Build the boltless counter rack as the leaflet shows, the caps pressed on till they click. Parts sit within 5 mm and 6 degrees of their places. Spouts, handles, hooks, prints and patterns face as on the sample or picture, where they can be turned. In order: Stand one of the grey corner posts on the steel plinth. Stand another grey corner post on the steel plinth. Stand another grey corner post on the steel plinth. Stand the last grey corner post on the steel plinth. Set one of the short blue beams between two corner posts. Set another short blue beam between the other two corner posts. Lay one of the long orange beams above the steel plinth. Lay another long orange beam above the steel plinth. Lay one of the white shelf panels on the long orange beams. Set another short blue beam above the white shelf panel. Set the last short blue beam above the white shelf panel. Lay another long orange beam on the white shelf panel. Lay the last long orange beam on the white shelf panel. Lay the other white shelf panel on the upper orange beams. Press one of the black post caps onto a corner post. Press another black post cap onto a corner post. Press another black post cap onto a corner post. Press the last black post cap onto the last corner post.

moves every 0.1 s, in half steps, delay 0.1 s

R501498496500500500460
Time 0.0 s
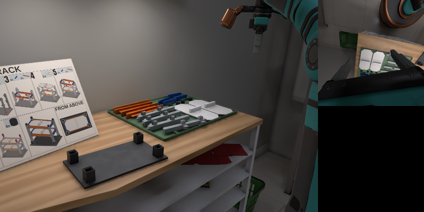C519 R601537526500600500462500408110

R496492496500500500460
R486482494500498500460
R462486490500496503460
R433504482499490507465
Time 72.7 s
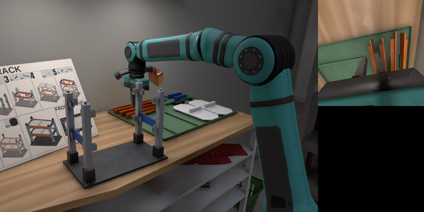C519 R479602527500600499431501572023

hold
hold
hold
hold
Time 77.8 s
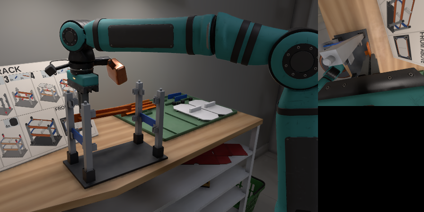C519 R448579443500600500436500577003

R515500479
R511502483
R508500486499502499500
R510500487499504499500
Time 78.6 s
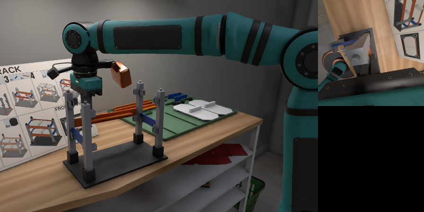C519 R451580438500600500438500578003

R504518499
R503520497
R503518497
R501514499
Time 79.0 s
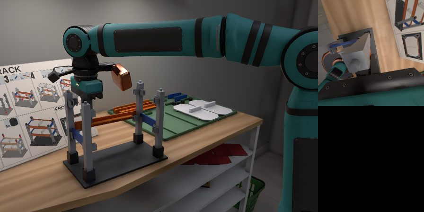C519 R451583438500600500438500578003

hold
hold
hold
hold
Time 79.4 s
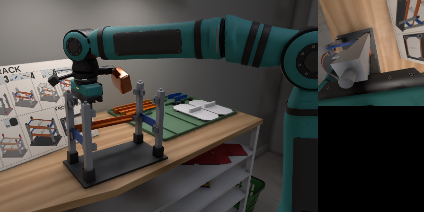C519 R451585438500600500438500578003

R503490500
R503480500
R503470500
R501468499500504500500
R500474500
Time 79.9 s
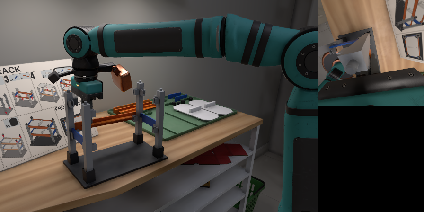C519 R451581438500600500438500579003

R501482499
hold
hold
hold
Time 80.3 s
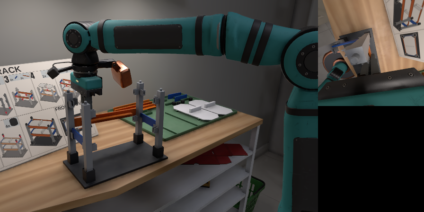C519 R451579438500600500439500579003

hold
R503500497503504494500
R503504494506504491500
R503504494506504491500
hold
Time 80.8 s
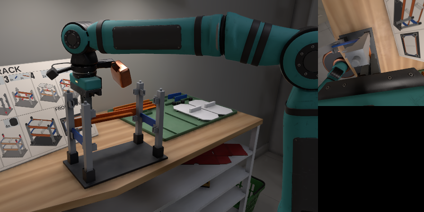C519 R451580437503600502440500580003

R501504499
R501510499501498499500
R501516499
R501520499
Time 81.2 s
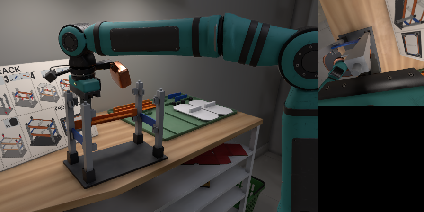C519 R451582437504600503440500580003

R503518500
R503514500
hold
R500512500
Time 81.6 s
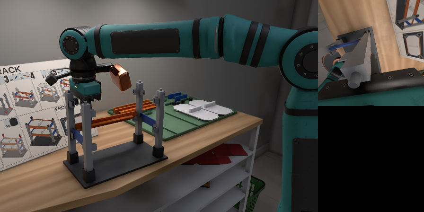C519 R451583437503600503440500580003

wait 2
R501502499
R503492500
R503484500
R503476500
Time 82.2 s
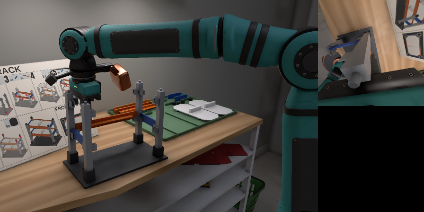C519 R451583437504600503440500580003

R503476500
R503482500
hold
hold
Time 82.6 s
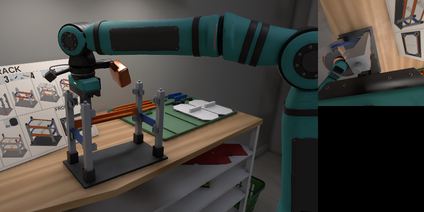C519 R451580437504600503439500580003

hold
R501498499500498500500
R501500499
R501500499500496500500
R501500499
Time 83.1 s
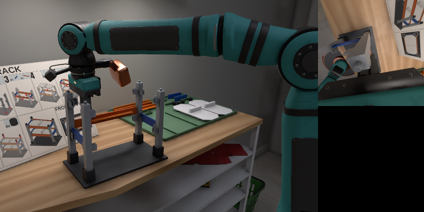C519 R451580437504600503439500579003

R501504499500500500500
R501508499500504500500
R501516501
R501518501
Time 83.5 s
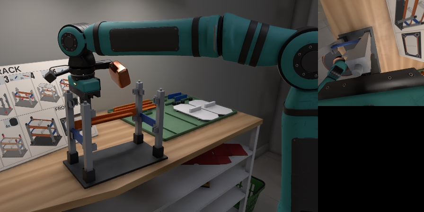C519 R451582437504600503439500579003

R503518500
R501514499
R501512499
hold
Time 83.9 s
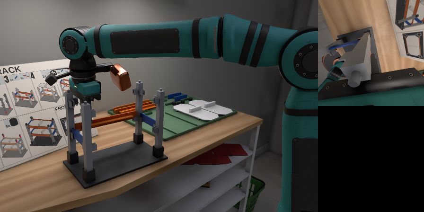C519 R451583437503600502440500580003

hold
R503502500
R503492500
R503482500501500499500
R503476500
